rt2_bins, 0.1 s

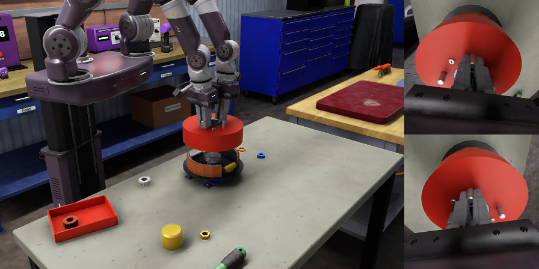R 417 11 209, 3 12 -99, -94 35 1, 11. L 445 86 208, -5 -11 -99, 94 -35 -1, 11. Base. Camera 870 -1058 668, -36 84 -40, 92 39 -1

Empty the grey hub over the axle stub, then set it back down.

0 128 128 125 128 128 128 254 128 128 124 128 128 128 254 128 128 128
